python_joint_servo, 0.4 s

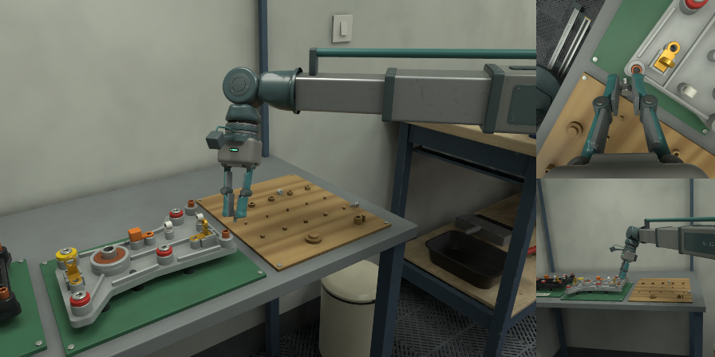R joints 51 89 135 135 24 -91 95, 582 -499 103, 30 28 -91, 58 -81 -6, 14. Torso joints 657. Base. Camera 916 139 464, -50 -78 -38, -84 55 -1
arm.servo_j([0.882, 1.559, 0.135, 0.135, 0.422, -1.585, 1.654])
arm.gripper.move(0.014)
torso.move(0.657)
base.move(0.000, 0.000, 0.000)

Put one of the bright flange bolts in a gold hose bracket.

arm.servo_j([0.653, 1.577, 0.179, 0.179, -0.186, -1.651, 1.952])
arm.gripper.move(0.000)
